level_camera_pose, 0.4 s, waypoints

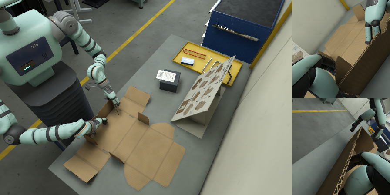R -255 939 457, 0 100 0, 54 0 84, 65, tips 13 1 105, 18 79 106, 4 79 105. L -188 896 598, 7 100 -6, -76 9 65, 47, tips 13 -9 105, 18 -68 106, 3 -67 105. Base. Camera 1773, 0 81 58, 100 -1 0
R436735364500600500554500584065t500500500i500500500m500500500 L453724399507600494424509565047t500500500i500500500m500500500 B500500500

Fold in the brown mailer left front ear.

R436737364500600500555500584064t500501500i499500500m500499501 L449724393508600495415510552037t500494500i501502500m500508500
